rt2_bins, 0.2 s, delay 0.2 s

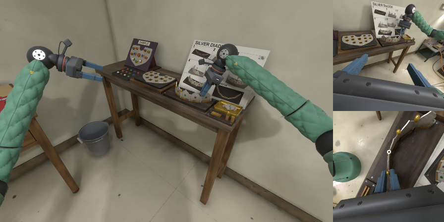R 857 -136 72, -3 39 -92, 100 7 0, 11. L 790 348 194, 34 -85 -39, -93 -35 -4, 110. Camera 151 7 449, 82 5 -58, 6 -100 0

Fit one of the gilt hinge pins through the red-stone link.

0 128 128 127 128 128 128 237 128 128 128 128 128 128 0
